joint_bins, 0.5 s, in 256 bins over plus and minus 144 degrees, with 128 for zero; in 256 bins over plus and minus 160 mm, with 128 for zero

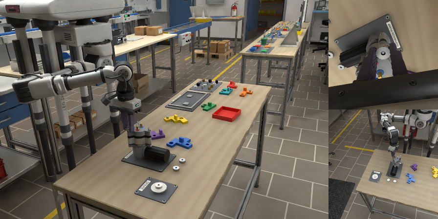R joints 89 87 -81 134 94 -99 -45, 557 -131 145, -1 0 -100, -100 -2 1, 23. Torso joints 666. Base. Camera 1315 -788 628, -60 70 -39, 76 64 -4

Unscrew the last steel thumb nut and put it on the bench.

128 130 129 128 130 129 73 0 118 128 128 128
